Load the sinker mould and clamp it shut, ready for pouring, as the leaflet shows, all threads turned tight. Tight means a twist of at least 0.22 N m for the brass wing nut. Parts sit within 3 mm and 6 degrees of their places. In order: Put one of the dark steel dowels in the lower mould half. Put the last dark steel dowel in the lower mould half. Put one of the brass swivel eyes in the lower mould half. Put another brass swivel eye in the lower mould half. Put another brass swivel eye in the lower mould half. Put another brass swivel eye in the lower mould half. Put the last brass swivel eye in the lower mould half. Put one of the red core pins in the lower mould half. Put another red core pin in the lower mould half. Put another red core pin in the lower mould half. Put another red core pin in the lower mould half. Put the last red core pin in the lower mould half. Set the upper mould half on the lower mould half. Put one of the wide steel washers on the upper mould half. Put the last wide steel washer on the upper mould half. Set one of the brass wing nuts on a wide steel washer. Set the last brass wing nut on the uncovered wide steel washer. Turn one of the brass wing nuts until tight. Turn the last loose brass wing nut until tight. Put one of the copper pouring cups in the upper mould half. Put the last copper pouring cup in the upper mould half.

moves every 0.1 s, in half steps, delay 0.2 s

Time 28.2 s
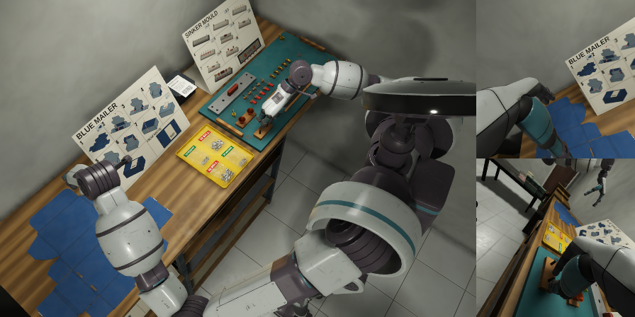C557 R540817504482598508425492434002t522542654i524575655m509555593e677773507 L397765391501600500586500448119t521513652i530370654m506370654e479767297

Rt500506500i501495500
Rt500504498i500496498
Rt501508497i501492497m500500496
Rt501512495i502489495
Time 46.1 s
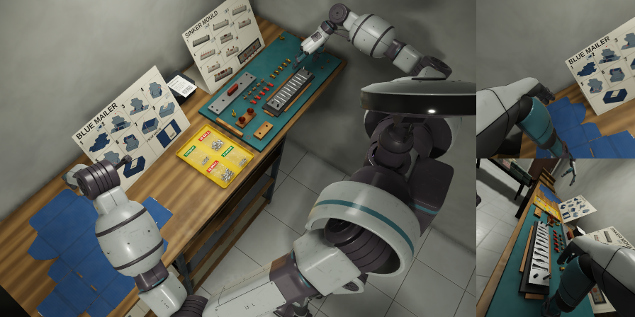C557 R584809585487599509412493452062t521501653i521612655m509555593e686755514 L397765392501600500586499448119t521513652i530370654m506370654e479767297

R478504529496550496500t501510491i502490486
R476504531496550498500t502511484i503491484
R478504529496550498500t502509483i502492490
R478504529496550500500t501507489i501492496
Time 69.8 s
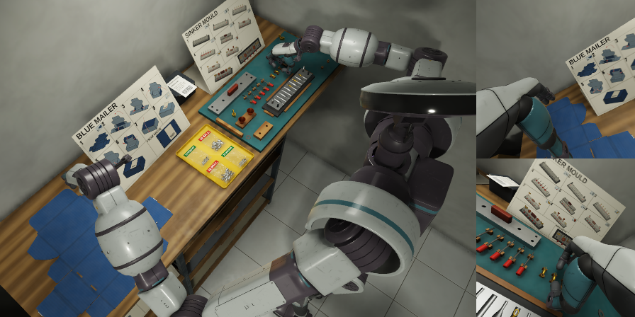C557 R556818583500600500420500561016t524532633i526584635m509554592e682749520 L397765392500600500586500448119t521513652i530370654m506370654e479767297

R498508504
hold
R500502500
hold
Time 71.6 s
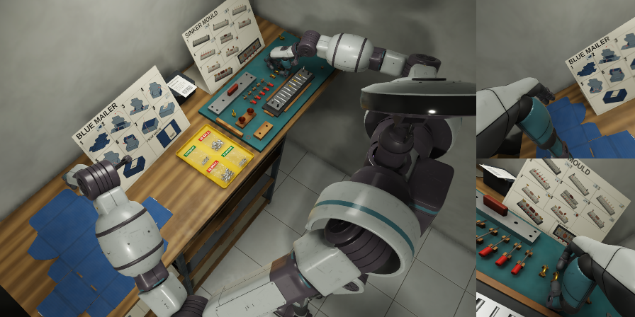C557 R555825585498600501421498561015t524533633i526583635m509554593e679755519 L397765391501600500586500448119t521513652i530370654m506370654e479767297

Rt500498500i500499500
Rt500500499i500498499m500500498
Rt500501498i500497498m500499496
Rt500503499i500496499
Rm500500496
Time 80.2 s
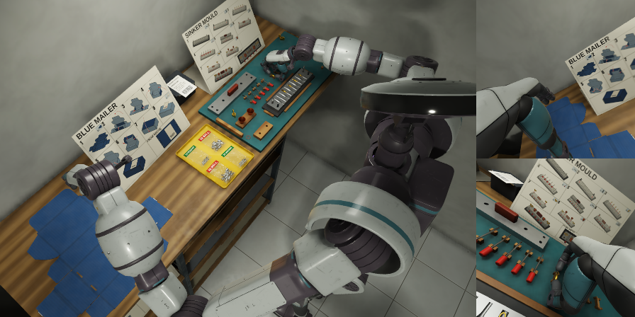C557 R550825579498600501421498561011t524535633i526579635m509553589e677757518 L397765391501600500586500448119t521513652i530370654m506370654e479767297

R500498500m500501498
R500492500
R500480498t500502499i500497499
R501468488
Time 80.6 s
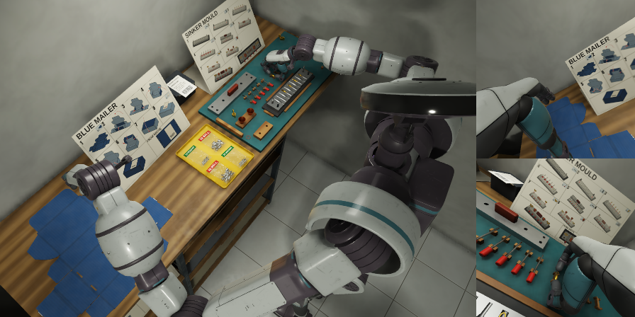C557 R550825579498600501421498561011t524535633i526579635m509554585e677757518 L397765391501600500586500448119t521513652i530370654m506370654e479767297

R504462470
R507468440
R511476414
R513488399
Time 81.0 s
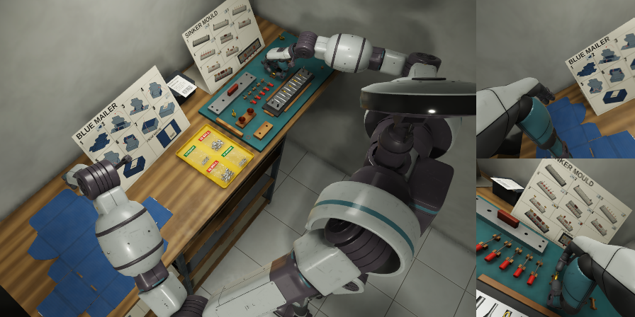C557 R550819576498600501421498561011t524535633i526579636m509555585e679754519 L397765392501600500586500448119t521513652i530370654m506370654e479767297

R514494395t500503499
R513498403
R510502416i500496499m500500499
R505510444t500504499m500500498
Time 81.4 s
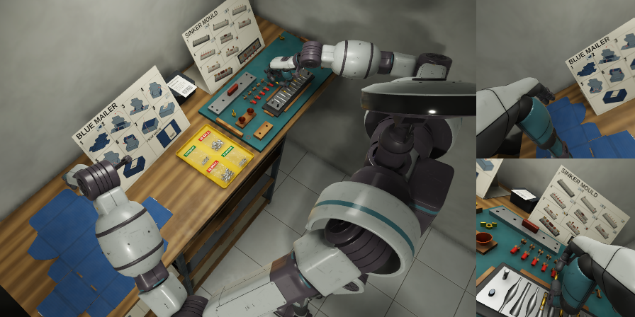C557 R553815556498600502421498561011t524535633i526579636m509555585e687752515 L397765391501600500586500448119t521513652i530370654m506370654e479767297

R502516470498498498500i501496498m500500497
R501514488
R500508496
hold
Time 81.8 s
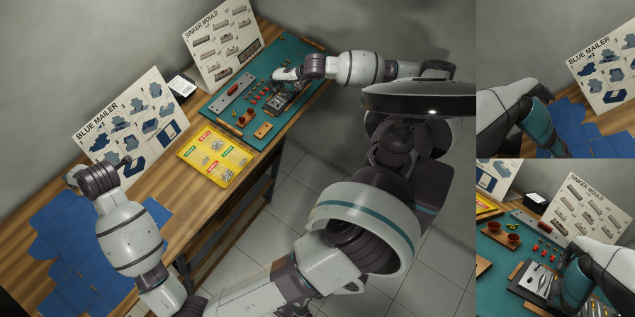C557 R555817543498600501421498561011t524535634i526579636m509555583e691755511 L397765391501600500586500448119t521513652i530370654m506370654e479767297

hold
hold
hold
hold
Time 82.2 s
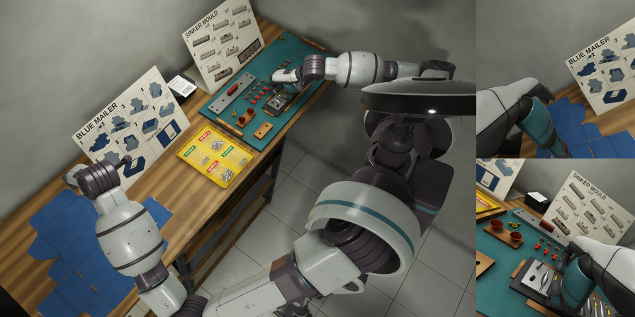C557 R555818542499600501421499561011t524535634i526578635m509555582e691755511 L397765391501600500586500448119t521513652i530370654m506370654e479767297

R500502500
R498504500500498500500
R498506500
R500508500
R500510500
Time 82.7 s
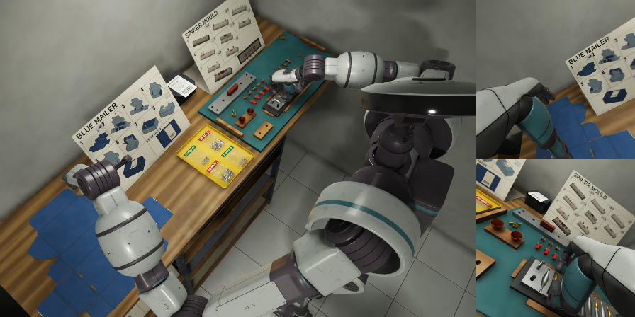C557 R554818542499600501420499560011t524535634i526578635m509555582e690755511 L397765391501600500586500448119t521513652i530370654m506370654e479767297

R500510500
R500506500
R500504500
hold
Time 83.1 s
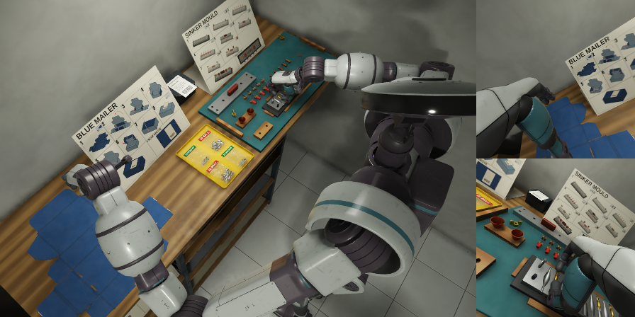C557 R554820542499600501420499560012t524535634i526578635m509555582e690756511 L397765391501600500586500448119t521513652i530370654m506370654e479767297

R500500500t501504498
hold
hold
Rm500501499
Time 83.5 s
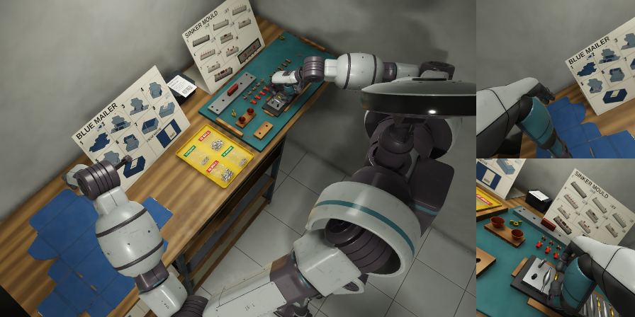C557 R554820542499600501420499560012t524535634i526579635m509555582e690756511 L397765391501600500586499448119t521513652i530370654m506370654e479767297

hold
hold
R500500500502500500500t500503499i500497499
R500500500502500502500t500501500i500499500
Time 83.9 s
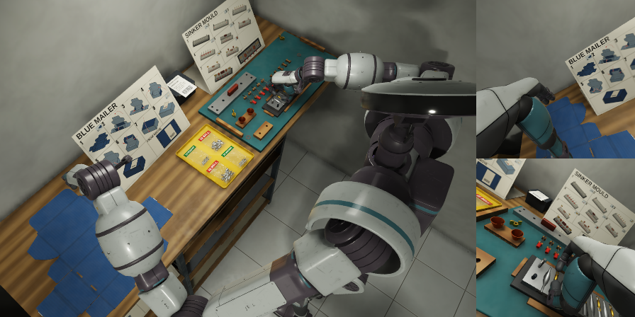C557 R554820542499600501420499560012t524535634i526579635m509556581e690756511 L397765391501600500586500448119t521513652i530370654m506370654e479767297

Rt500499500i500501500
hold
Rt500499500
Rt500496500i499505500m500499505
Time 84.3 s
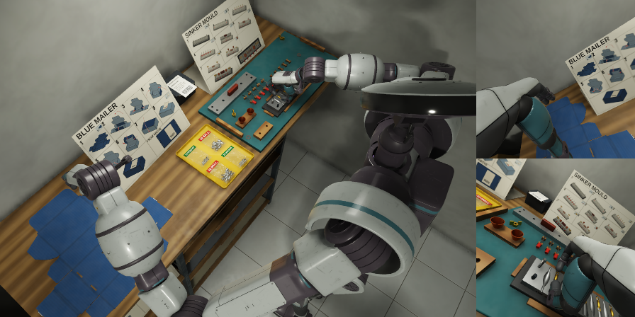C557 R554820542498600502420497560013t524534634i526579635m509556581e691756510 L397765391501600500586500448119t521513652i530370654m506370654e479767297

R500490500500500498500t500495500i499506500m500499506
R500478500
R498468500t500499500m500500504
R500466498t500501500m500500505
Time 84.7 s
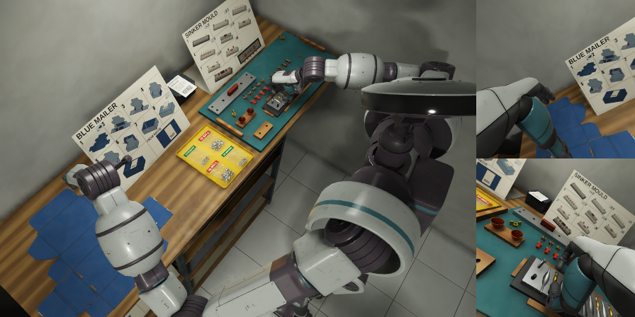C557 R554819542499600502420498560019t524530634i525584635m509555586e691756511 L397765391501600500586500448119t521513652i530370654m506370654e479767297

R500478500m500500505
R500492500
hold
Rm500500501
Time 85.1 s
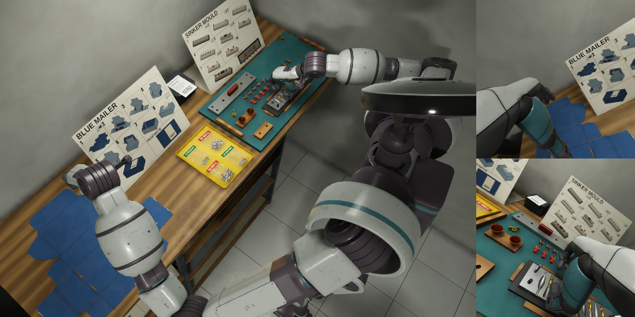C557 R554813542499600502420498560020t524530634i525585635m509554591e691753512 L397765391501600500586500448119t521513652i530370654m506370654e479767297

hold
Rt500498504i499505506
Rt500486515i497518516
Rt501472519i496533517
Rt501464513i498532510
Rt499471503i500523501
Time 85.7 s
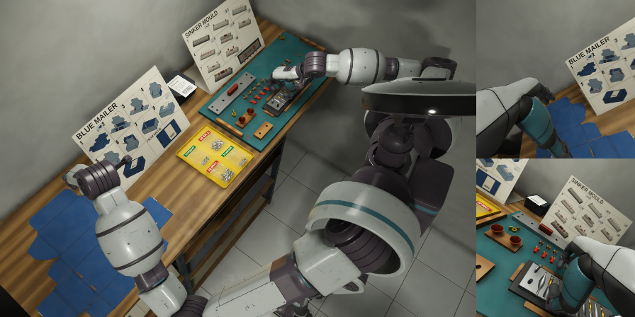C557 R554813542499600502420498560028t524526640i524594644m509554593e691753513 L397765391501600500586500448119t521513652i530370654m506370654e479767297

Rt497485498
hold
Rt498498499
hold
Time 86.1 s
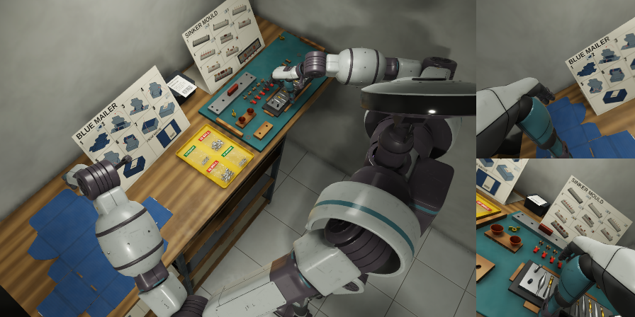C557 R554813542499600502420498560083t524488653i522628653m509554593e691753513 L397765391501600500586500448119t521513652i530370654m506370654e479767297

hold
R498498508t500505501i500499500
R495494516500498500500t500510501i500496501
R495494522502488498500t499512501i499494501
R495498522504476498500t499512501i499494500
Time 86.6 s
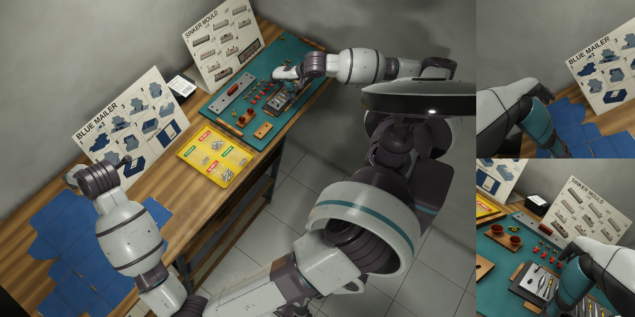C557 R554813542499600502420498560083t522487652i522627654m509554593e691752513 L397765391501600500586500448119t521513652i530370654m506370654e479767297

R495498520506466498500t500511501i500494499
R495498520508460498500t500511500i500497498
R495500518508456500500t500511500i500498498
R495500518508454500500t500510500i500497499
